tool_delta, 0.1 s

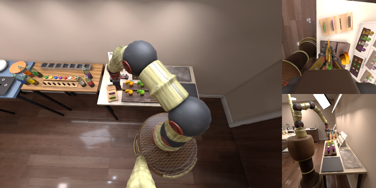R -192 853 472, -4 100 1, -9 -1 100, 2. Camera 1039, 0 90 44, 100 0 0

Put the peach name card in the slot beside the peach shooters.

R448461507501501507499
